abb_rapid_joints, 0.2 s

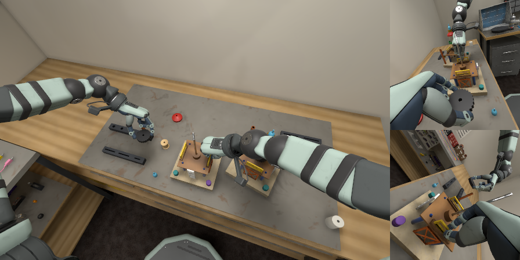R joints 130 21 33 109 -5 -17 -85, 468 -12 128, 14 12 -98, 2 99 12, 0, tips 13 30 105, 14 44 106, 6 38 54, -8 36 48. L joints 135 41 15 90 -12 -63 -54, 461 217 168, -48 -26 -84, -48 88 0, 30, tips 13 -9 104, 12 -66 105, 6 -37 55, -8 -36 48. Torso joints 680. Base. Camera 219 -87 675, 50 23 -83, 32 -94 -7
T_ROB_R: MoveAbsJ [130.5,21.5,33.3,108.9,-5.0,-17.4,-84.9], vmax, fine, tool0;
T_ROB_R: g_MoveTo 0.0;
T_ROB_R: Set_thumb [12.6,29.8,104.6];
T_ROB_R: Set_index [13.9,43.7,105.6];
T_ROB_R: Set_middle [5.6,37.6,54.1];
T_ROB_R: Set_ring [-8.2,35.5,48.4];
T_ROB_L: MoveAbsJ [134.7,40.8,14.7,89.9,-11.9,-62.9,-53.7], vmax, fine, tool0;
T_ROB_L: g_MoveTo 30.2;
T_ROB_L: Set_thumb [12.7,-8.7,104.1];
T_ROB_L: Set_index [11.9,-66.0,105.4];
T_ROB_L: Set_middle [5.5,-36.9,54.6];
T_ROB_L: Set_ring [-8.2,-35.6,47.7];
Set_torso [679.6];
Set_base [0.0,0.0,0.0];

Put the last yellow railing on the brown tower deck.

T_ROB_R: MoveAbsJ [130.4,21.4,33.3,108.9,-5.0,-17.4,-85.0], vmax, fine, tool0;
T_ROB_R: g_MoveTo 3.4;
T_ROB_R: Set_thumb [13.6,25.8,104.6];
T_ROB_R: Set_index [12.9,51.7,105.6];
T_ROB_R: Set_middle [5.6,37.6,54.0];
T_ROB_R: Set_ring [-8.2,35.6,48.3];
T_ROB_L: g_MoveTo 15.2;
T_ROB_L: Set_thumb [12.7,-16.6,103.4];
T_ROB_L: Set_index [13.2,-58.5,104.2];
T_ROB_L: Set_middle [5.5,-36.9,54.5];
T_ROB_L: Set_ring [-8.2,-35.7,47.7];
